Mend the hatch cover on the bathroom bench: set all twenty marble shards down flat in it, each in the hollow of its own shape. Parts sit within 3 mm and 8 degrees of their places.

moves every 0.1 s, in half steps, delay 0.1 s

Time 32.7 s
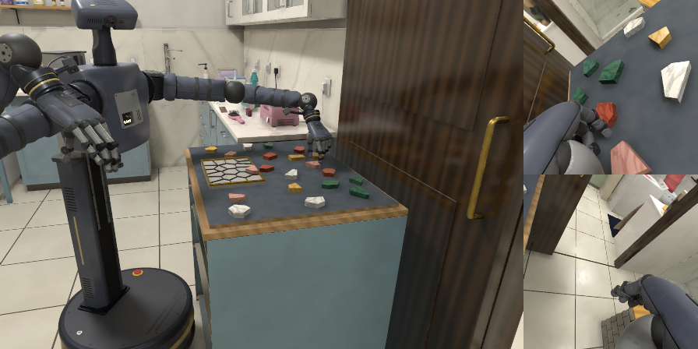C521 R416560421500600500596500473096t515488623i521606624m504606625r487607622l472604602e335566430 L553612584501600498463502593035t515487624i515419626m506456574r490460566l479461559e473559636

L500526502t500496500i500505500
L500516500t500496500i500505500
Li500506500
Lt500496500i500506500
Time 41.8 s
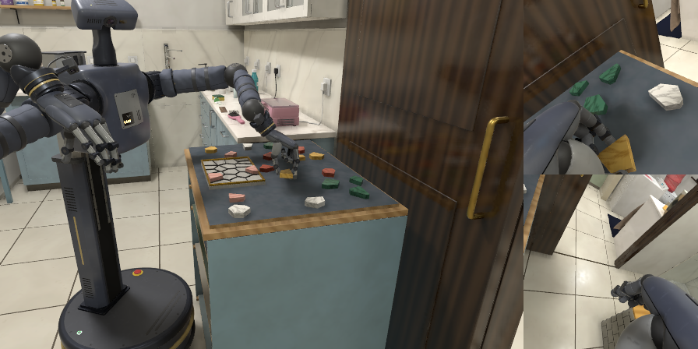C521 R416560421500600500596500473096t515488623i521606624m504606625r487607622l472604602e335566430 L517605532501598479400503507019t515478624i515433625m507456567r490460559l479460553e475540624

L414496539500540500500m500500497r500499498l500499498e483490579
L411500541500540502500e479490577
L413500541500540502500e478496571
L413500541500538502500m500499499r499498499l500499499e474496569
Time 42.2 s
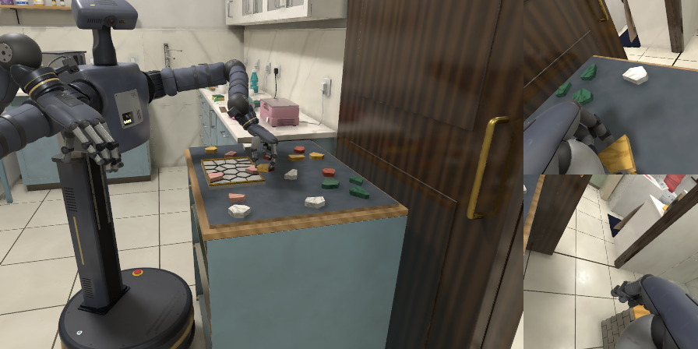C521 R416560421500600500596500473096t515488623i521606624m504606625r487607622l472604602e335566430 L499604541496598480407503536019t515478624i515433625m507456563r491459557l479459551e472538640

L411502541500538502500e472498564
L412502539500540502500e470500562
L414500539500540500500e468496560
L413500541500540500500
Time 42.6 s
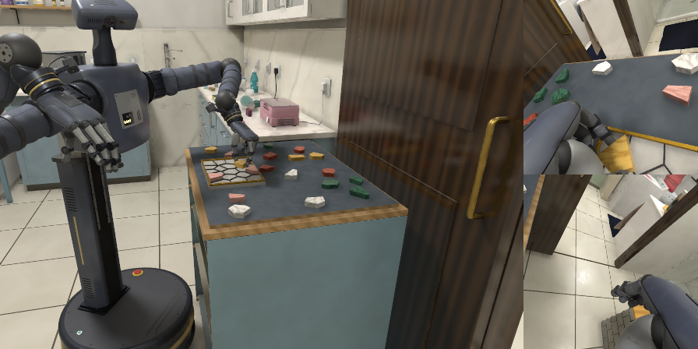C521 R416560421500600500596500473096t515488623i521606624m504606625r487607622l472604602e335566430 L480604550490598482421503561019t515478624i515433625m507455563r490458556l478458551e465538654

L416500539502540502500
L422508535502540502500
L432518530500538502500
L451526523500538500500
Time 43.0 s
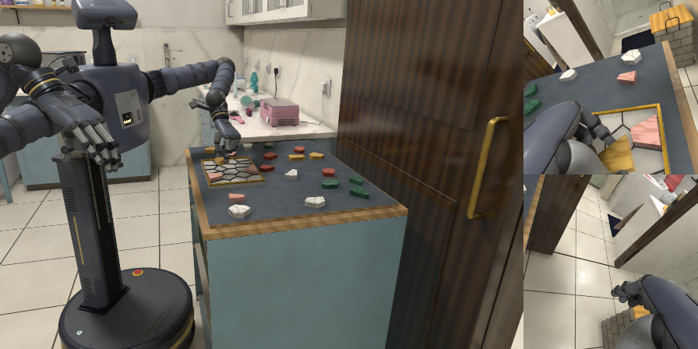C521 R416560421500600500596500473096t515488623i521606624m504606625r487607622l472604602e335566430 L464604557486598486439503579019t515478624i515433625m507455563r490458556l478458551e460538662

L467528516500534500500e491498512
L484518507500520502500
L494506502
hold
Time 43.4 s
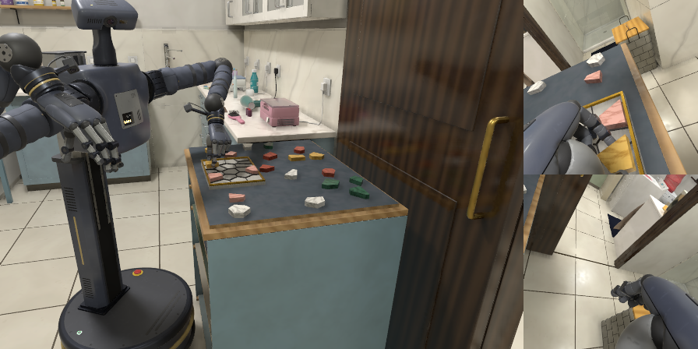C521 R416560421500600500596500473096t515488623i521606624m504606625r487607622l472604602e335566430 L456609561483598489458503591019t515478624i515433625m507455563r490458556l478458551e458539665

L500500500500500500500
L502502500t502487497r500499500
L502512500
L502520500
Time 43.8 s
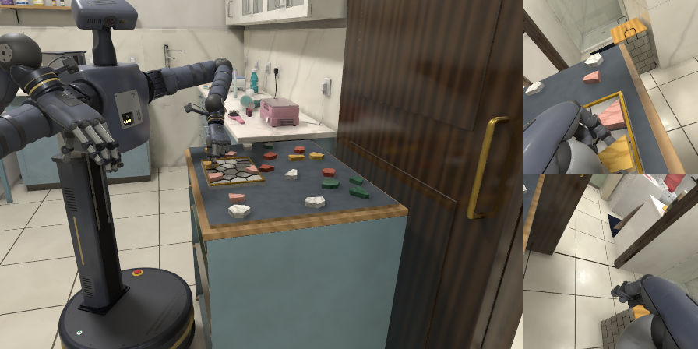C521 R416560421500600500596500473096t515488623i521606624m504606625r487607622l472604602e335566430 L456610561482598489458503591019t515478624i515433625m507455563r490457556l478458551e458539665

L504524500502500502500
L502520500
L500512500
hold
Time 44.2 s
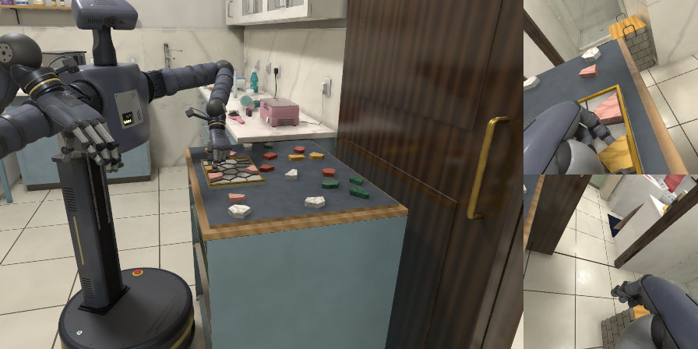C521 R416560421500600500596500473096t515488623i521606624m504606625r487607622l472604602e335566430 L457614561481598490458502591019t516478624i515433625m507455563r490457556l478458551e459541664

Lt500488498
hold
L500502500t500491498i501509498
Lt500497499i500503499
L500504500t500501500i500499500
Lt500502500i500498500
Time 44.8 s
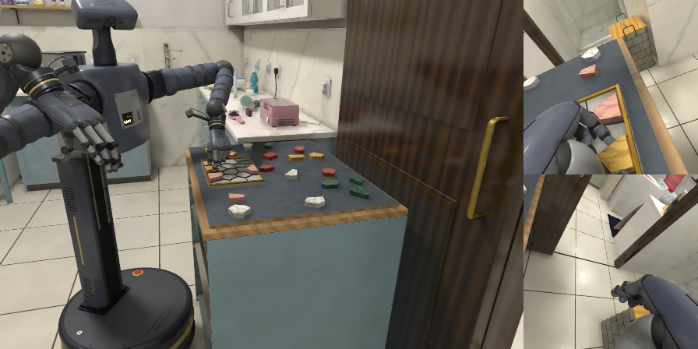C521 R416560421500600500596500473096t515488623i521606624m504606625r487607622l472604602e335566430 L457614561481598489458502591020t516479624i515432625m507455563r490457556l478458551e459541664

L502498500500502500500t500503500i500497500
L502474502500504500500t500504500i500496500
L501450510500508500500t500511500i500486500m500501505r500502503l500502504
L506446528500518500500t499509500m500501506r500503504l500501503
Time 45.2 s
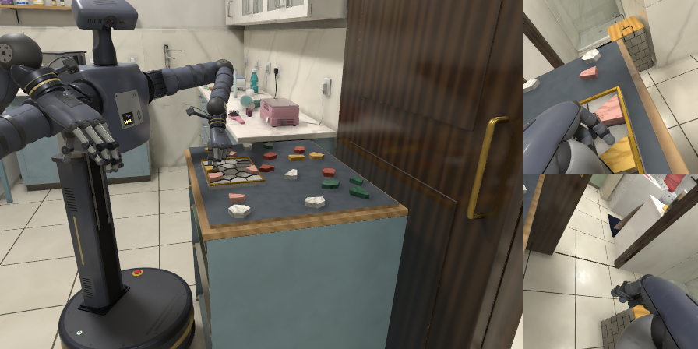C521 R416560421500600500596500473096t515488623i521606624m504606625r487607622l472604602e335566430 L457611561481598490460502592025t516482624i515428625m507455563r490457556l478458551e459540664

L511458551500526500500m500500506r500502506l501502506
L520478571500530500500m499500506l500501503
L523492588500532500500m499500505l500500503
L524498598500534500500m500501504r500500502l500500502
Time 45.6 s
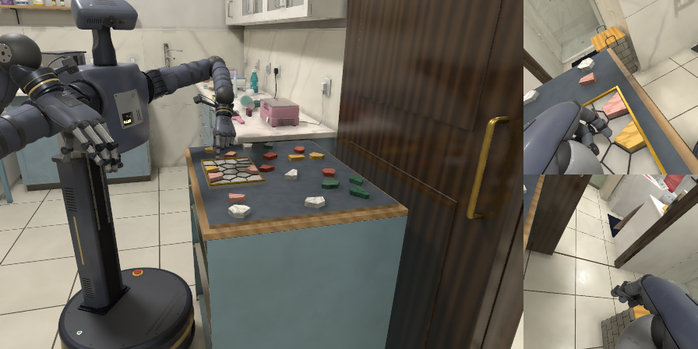C521 R416560421500600500596500473096t515488623i521606624m504606625r487607622l472604602e335566430 L460604573480598494477502597039t515490624i515417625m506456571r490460562l478460556e450537674

L524502604500534500500r500500502e443526543
L524508604500534500500m500500501r500500502l501500502
L526516602500534500500r500500502
L524524596502534500500r500500502
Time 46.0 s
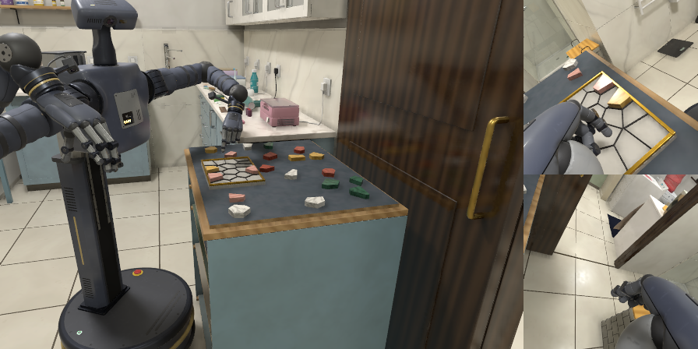C521 R416560421500600500596500473096t515488623i521606624m504606625r487607622l472604602e335566430 L466605595479598498501503600039t515490624i515417625m506457574r490460564l478460558e437544684

L521526583502534500500l500501501
L516528561502532500500
L509530543502528500500
L505520522502518498500
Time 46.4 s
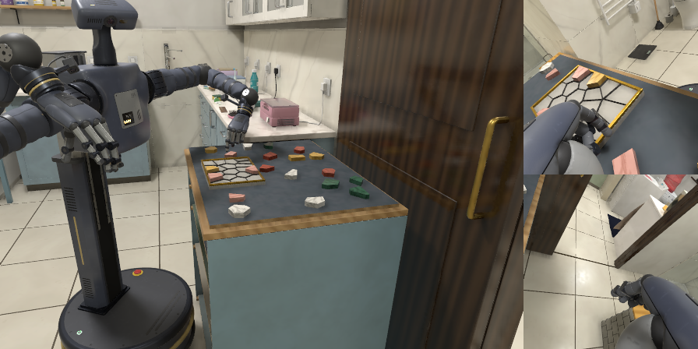C521 R416560421500600500596500473096t515488623i521606624m504606625r487607622l472604602e335566430 L470610611479598502524503597039t515490624i515417625m506456574r490460566l478461560e434547686

hold
hold
hold
L502516498t500495500i500505500
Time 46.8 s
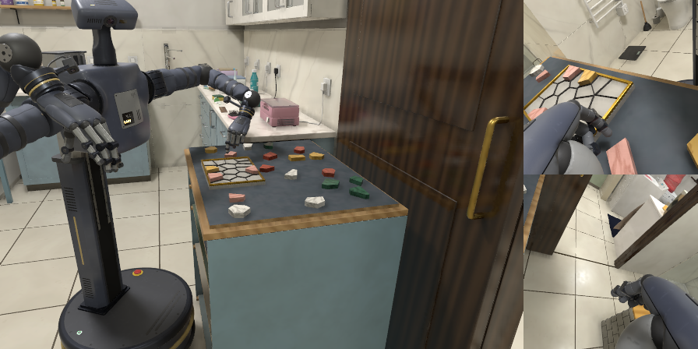C521 R416560421500600500596500473096t515488623i521606624m504606625r487607622l472604602e335566430 L470612613480598504529502596039t515490624i515417625m506456574r490460566l478461560e435547686

L502530500
L502526500t500495500i500505500
L502514500t500496500i500505500
Lt500496500i500505500
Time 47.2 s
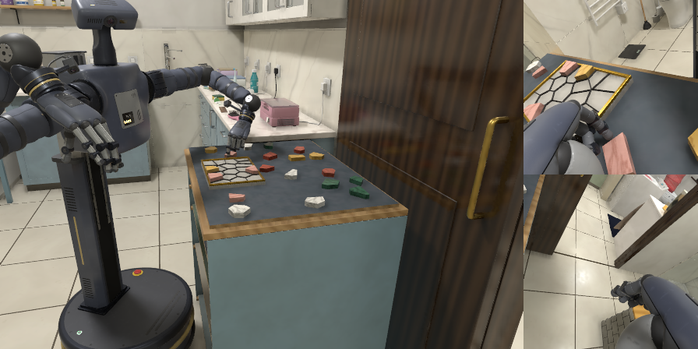C521 R416560421500600500596500473096t515488623i521606624m504606625r487607622l472604602e335566430 L471617613480598504529502596032t515486624i515422625m506456574r490460566l478461560e437547685

Li500505500
Lt500501500i500501500
Lt501497500i501504500
Lt501492499i501508499m500500497r500500497l501499498
Lt501488499i501512498
Lm500500497r500500497l501499497
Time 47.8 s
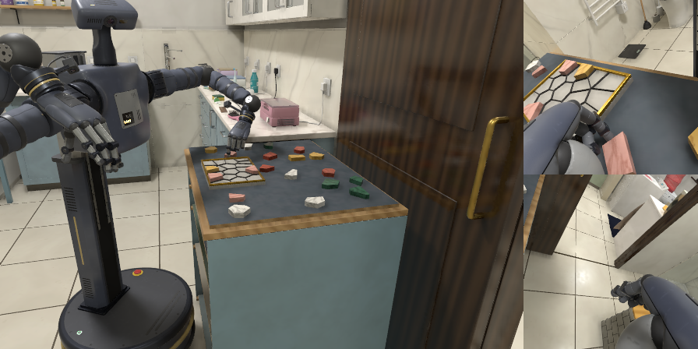C521 R416560421500600500596500473096t515488623i521606624m504606625r487607622l472604602e335566430 L471617613480598504529502596027t515483624i515426626m506456572r490460565l479461559e437548685

L500496500500502500500t501487498i501512498m500500497r500500497l501500497
L500474500500504500500m500500497r500500497
L502450496500510500500m500500497r500500497l500500498e504484496
L505446488500522500500m500500497r500500497l500500498e525478483
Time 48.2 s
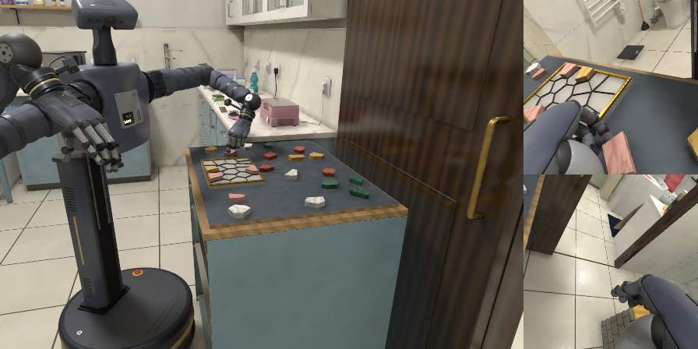C521 R416560421500600500596500473096t515488623i521606624m504606625r487607622l472604602e335566430 L471614613480598505531502595026t515482624i515426625m506456569r490460561l479460555e437547685

L511454479500532502500e544476471
L516468471502538502500t500488498m500500497r500499497l500499498e557474457
L520478465500538500500
L522488463500538500500m500500497l500499498
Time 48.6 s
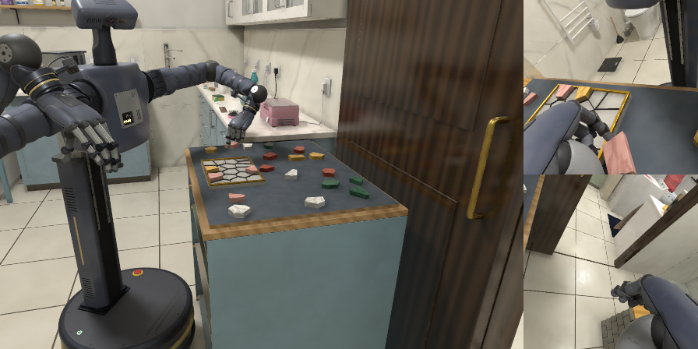C521 R416560421500600500596500473096t515488623i521606624m504606625r487607622l472604602e335566430 L473605608482598510553502585026t515482624i515426626m506456565r490459558l479460553e445542679

L522496461500538500500
L522500459500538500500m500499498r500499499l500499499
L522502459500538500500
L522508465500538500500
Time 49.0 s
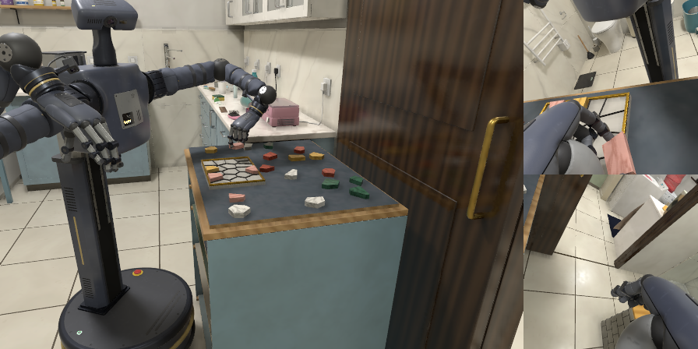C521 R416560421500600500596500473096t515488623i521606624m504606625r487607622l472604602e335566430 L478604600485598514575502567026t515482624i515426626m506456563r490458557l478459552e457539667

L518514469500538500500r499499499l500500499
L513522477500538500500e535500444
L507528484500534500500
L504518492500520498500
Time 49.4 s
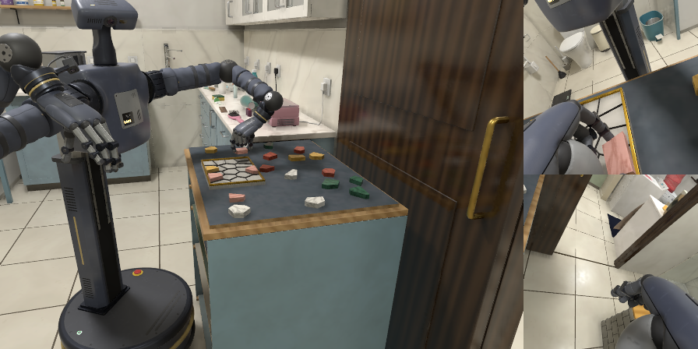C521 R416560421500600500596500473096t515488623i521606624m504606625r487607622l472604602e335566430 L482608594489598518590502543027t515482624i515426626m506455562r490458556l478458551e466540654

hold
hold
L498500502500500500500
L500502500
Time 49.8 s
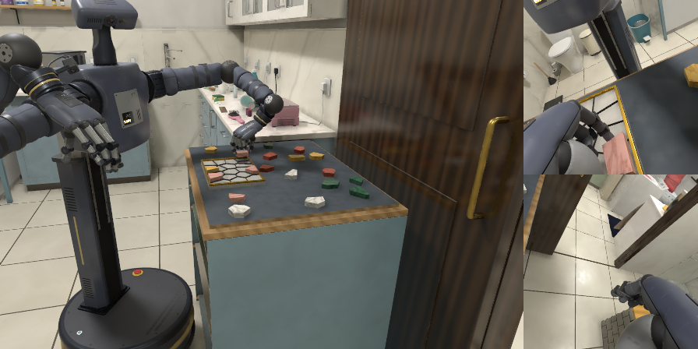C521 R416560421500600500596500473096t515488623i521606624m504606625r487607622l472604602e335566430 L482609593491598518592502538027t515482624i515426626m506455562r490457556l478458551e468540651

L500510498504500496500
L498518496506498492500
L498522496506498492500
L498518498504498494500
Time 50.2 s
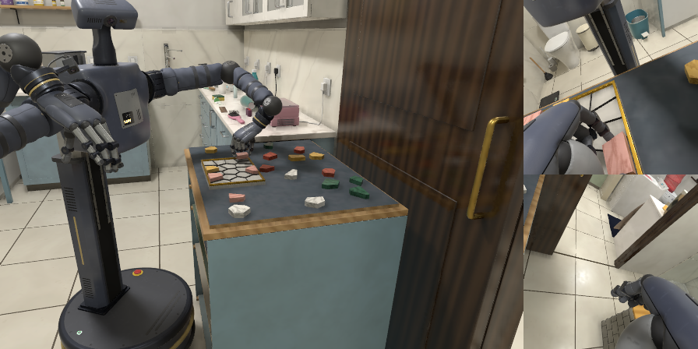C521 R416560421500600500596500473096t515488623i521606624m504606625r487607622l472604602e335566430 L482612593494598521592497539027t515482624i515426626m506455562r490457556l478458551e468541650

L498510500502500496500
hold
L500502500
hold
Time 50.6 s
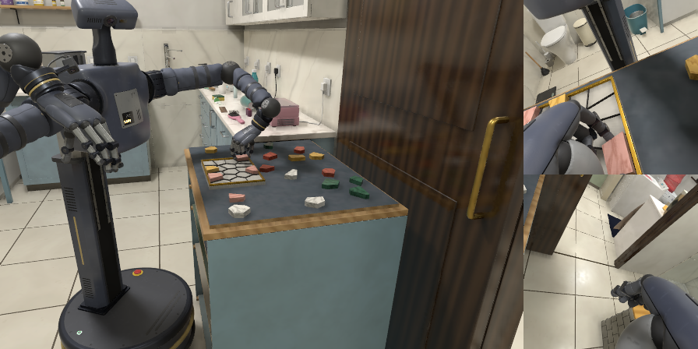C521 R416560421500600500596500473096t515488623i521606624m504606625r487607622l472604602e335566430 L482614593496597523592495539027t515482624i515426625m506455562r490457556l478458551e468541649

Lt501491499i501509499
L500500502t500497500i500503500
Lt500501500i500499500
Lt500502500i500498500
L500494500t500503500i500497500
L500472502500502500500t500504500i500496500
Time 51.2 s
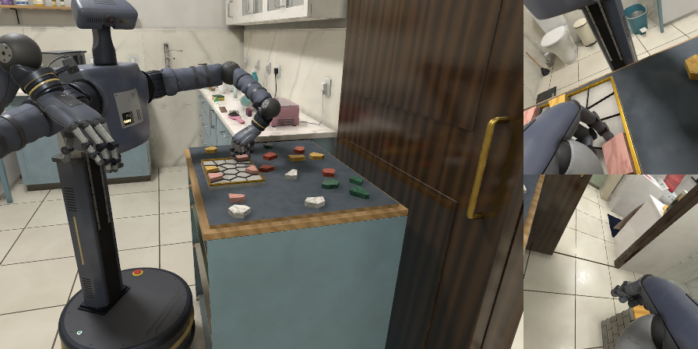C521 R416560421500600500596500473096t515488623i521606624m504606625r487607622l472604602e335566430 L482614593496597523592495539029t514484624i515424626m506455562r490457556l478458551e468541650

L500450508498504500500t500506500i500493500m500501505r500500503l501501504e491474510
L500450528494508500500t500503500i500495500m500501506r500501504l500501503
L503466550492514500500m500499507r500502507l501502506
L506484572490516499500t501500500m500500506r500501504l500501503
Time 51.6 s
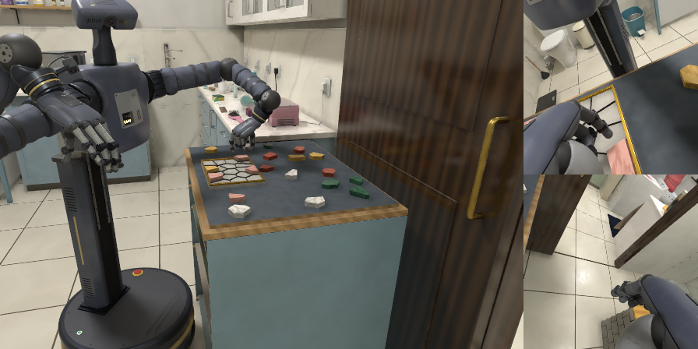C521 R416560421500600500596500473096t515488623i521606624m504606625r487607622l472604602e335566430 L482606595497598521593495536037t514489624i515418626m506456566r490458558l478459553e466538652

L507496587490516501500m500500505r500500504
L506500597490516501500m500501504r500500502l500500502e458506558
L506500601490516501500r500500502e457506556
L506508603490516501500r500500502e457512552
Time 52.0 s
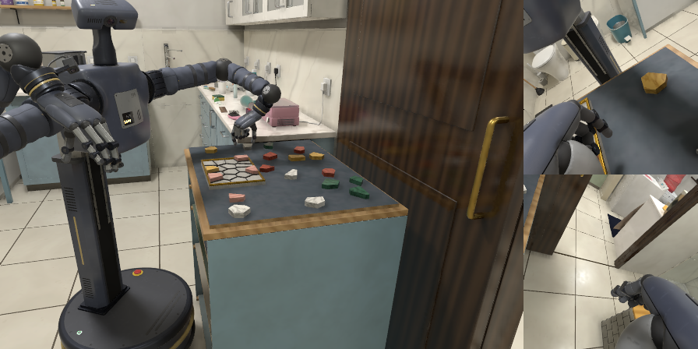C521 R416560421500600500596500473096t515488623i521606624m504606625r487607622l472604602e335566430 L484604612499599513597498525037t515489624i515418626m506456573r490459563l478460557e459539664

L506518601490516501500r500500502l501500502e459512544
L506522593492516502500
L507522579492516502500r500501501
L504526560492514502500
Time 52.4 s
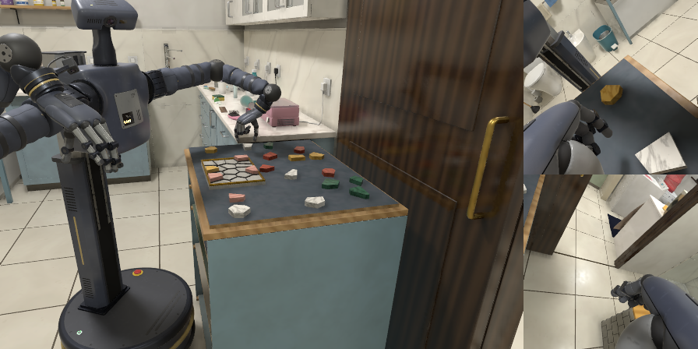C521 R416560421500600500596500473096t515488623i521606624m504606625r487607622l472604602e335566430 L485607633499600505599500513037t515490624i515418626m506457574r490459566l479461559e450541674

L501528542492512502500
L501520522496508502500
hold
hold
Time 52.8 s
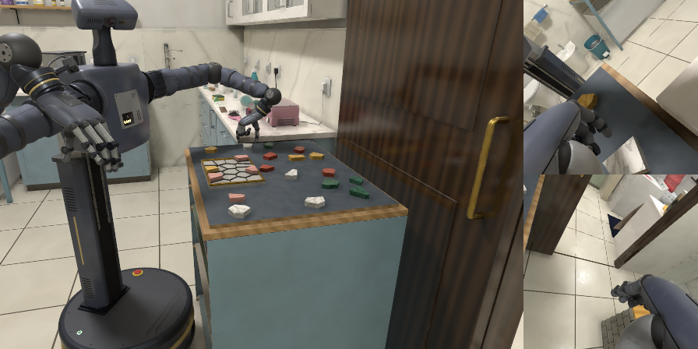C521 R416560421500600500596500473096t515488623i521606624m504606625r487607622l472604602e335566430 L486612643497600500600503505037t515490624i515418626m506457574r490460566l479461559e448544677

hold
L502514498t500496500i500504500
L502528498t500495500
L502528498i500504500
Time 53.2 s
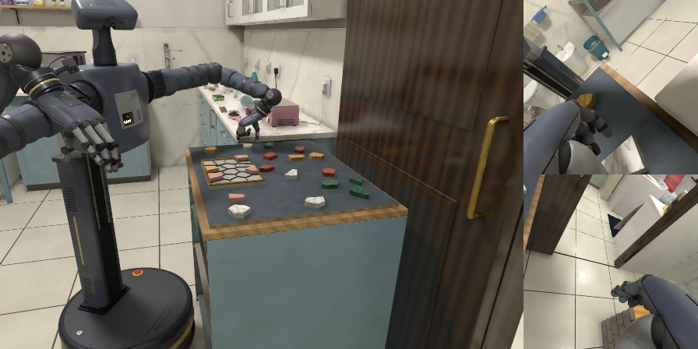C521 R416560421500600500596500473096t515488623i521606624m504606625r487607622l472604602e335566430 L486613643498600500600502504037t515489624i515418626m506457574r490460566l479461559e448545676

L502514500t500496500i500505500
L500504500t500496500i500506500
Lt500496500i500506500
Lt500496500i500506500
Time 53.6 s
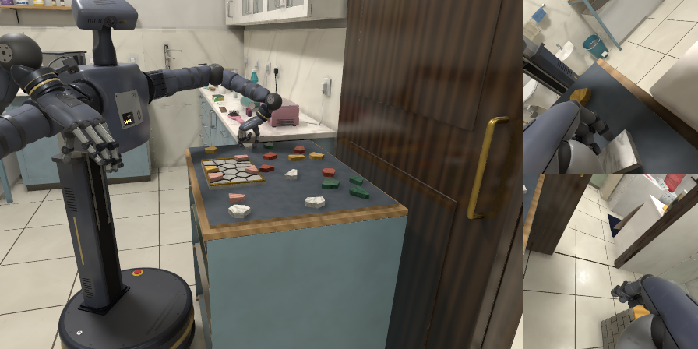C521 R416560421500600500596500473096t515488623i521606624m504606625r487607622l472604602e335566430 L486617642497600500600503505028t515483624i515424626m506457574r490460566l479461559e449546676

L500500500t500496500i500506500
Lt500496500i500507500
Lt500496500i500502500
Li500505499
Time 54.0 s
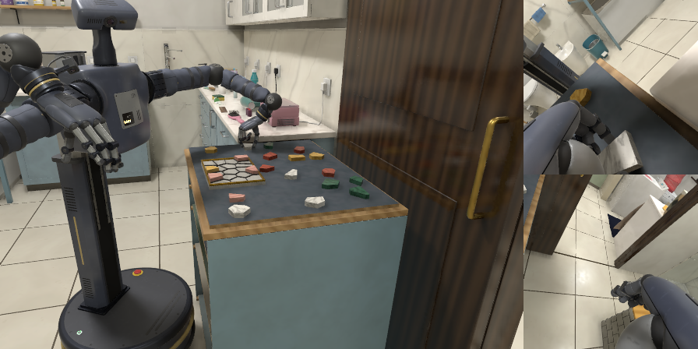C521 R416560421500600500596500473096t515488623i521606624m504606625r487607622l472604602e335566430 L486617642497600500600502505021t515480625i515430626m506457574r490460566l479461559e449546676

Lt500492499i501509498m500500498r500500498l500500498
Lt501488497i502513496m500500497r500500497
L500496500m500500497l501500497
L498474498t501487497i502514497m500500497r500500497
L496450492500498498500i501513497m500500497r500500497l501499498
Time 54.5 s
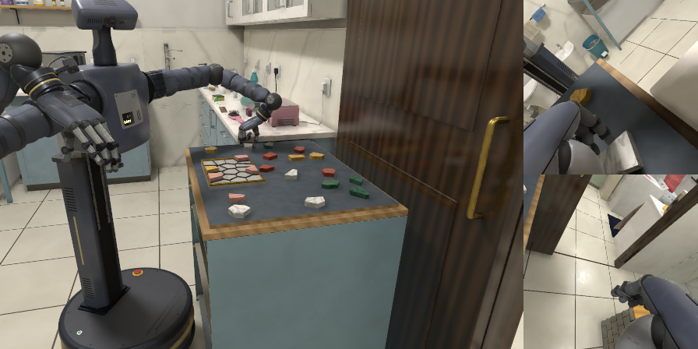C521 R416560421500600500596500473096t515488623i521606624m504606625r487607622l472604602e335566430 L486617642497600500600503505020t515479624i515432625m506456571r490460564l479461557e449546676

L487446475500494498500m500500497l501500498e492480506
L479454455500490500500m500500497r500500497l500500498
L472466434500490502500
L467476420500490500500m500500497r500499497l500500498
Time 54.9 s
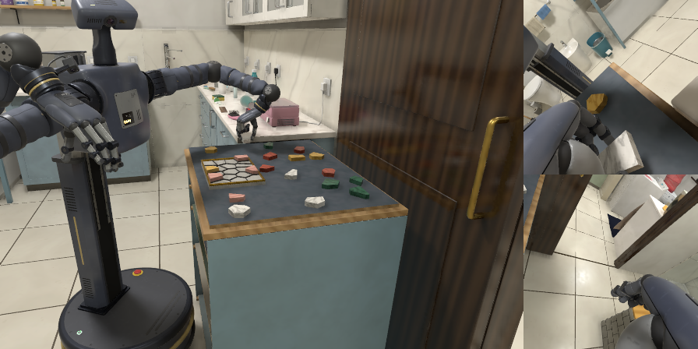C521 R416560421500600500596500473096t515488623i521606624m504606625r487607622l472604602e335566430 L484607637498600500600502509020t515479624i515432625m506456568r490460561l479460555e447542677

L461488412500490500500
L459496407498488500500m500500497r500499498l500499498e519488481
L458500405498488502500
L458500405498490502500
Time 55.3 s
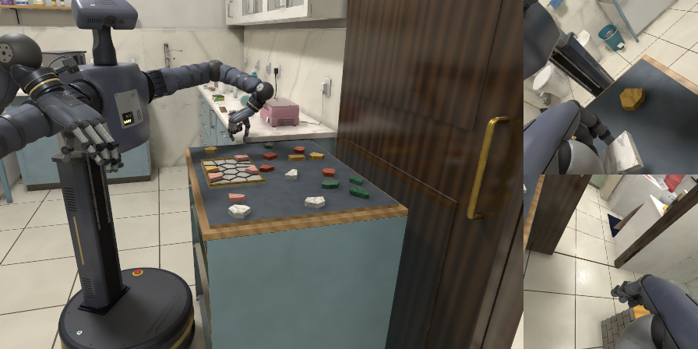C521 R416560421500600500596500473096t515488623i521606624m504606625r487607622l472604602e335566430 L476604619498600500599502516020t515479624i515432625m506456564r490459558l479460553e450541674

L458500403498490500500m500498499r500499499l500499499
L460502405500490500500
L463508414500488500500e532492462
L468518426498488500500r499499499e528494464
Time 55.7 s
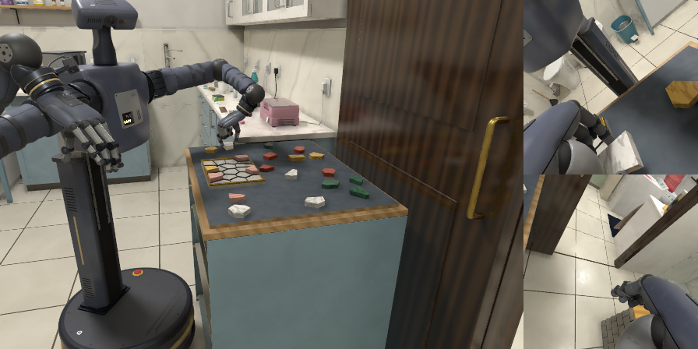C521 R416560421500600500596500473096t515488623i521606624m504606625r487607622l472604602e335566430 L467604599498600500597502523020t515479624i515432625m506455563r490458557l478459551e456540668

L475524444498490500500
L482528461498492500500
L491520479498494500500
hold
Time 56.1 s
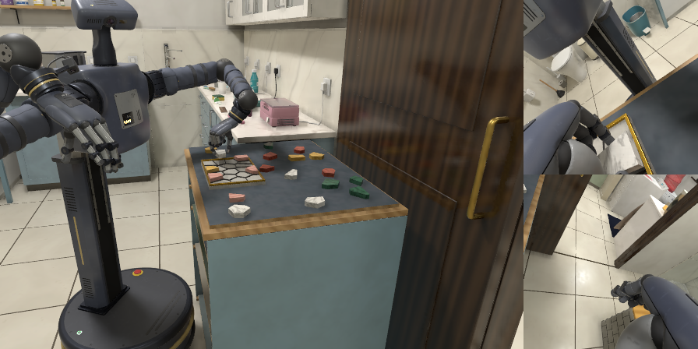C521 R416560421500600500596500473096t515488623i521606624m504606625r487607622l472604602e335566430 L461609587498600500595502530021t515479624i515432625m506455563r489458556l478458551e461540661

hold
hold
L500510500
L502520498502502500500
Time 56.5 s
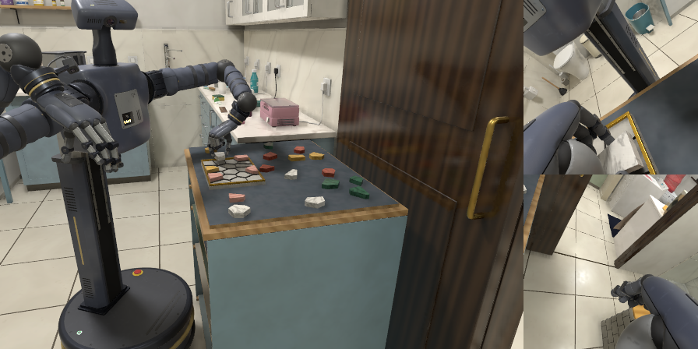C521 R416560421500600500596500473096t515488623i521606624m504606625r487607622l472604602e335566430 L461610586498600500595502532021t515479624i515432625m506455563r489458556l478458551e462540661

L502524500
L500518500
L498510500
hold
